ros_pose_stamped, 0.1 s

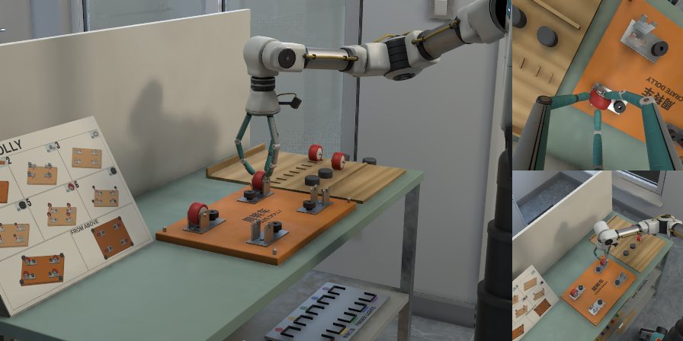R 600 -242 80, 0 0 -100, 26 97 0, 36, tips 0 -24 199, 21 12 200, -21 12 200. Base. Camera 143 1662 636, 23 -93 -27, -97 -24 0
pose: {position: {x: 0.6001, y: -0.2422, z: 0.0804}, orientation: {x: -0.129, y: -0.992, z: 0.000, w: 0.001}}
gripper: {position: 0.0355}
thumb: {thumb_x: 0.0000, thumb_y: -0.0238, thumb_z: 0.1992}
index: {index_x: 0.0213, index_y: 0.0118, index_z: 0.1996}
middle: {middle_x: -0.0210, middle_y: 0.0122, middle_z: 0.1997}
base: {forward: 0.0000, left: 0.0000, turn_left: 0.000}

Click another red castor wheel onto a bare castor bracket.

pose: {position: {x: 0.6011, y: -0.2371, z: 0.0937}, orientation: {x: -0.129, y: -0.992, z: 0.001, w: 0.001}}
gripper: {position: 0.0189}
thumb: {thumb_x: 0.0000, thumb_y: -0.0141, thumb_z: 0.1992}
index: {index_x: 0.0121, index_y: 0.0068, index_z: 0.1996}
middle: {middle_x: -0.0129, middle_y: 0.0072, middle_z: 0.1996}
base: {forward: 0.0001, left: 0.0001, turn_left: 0.000}
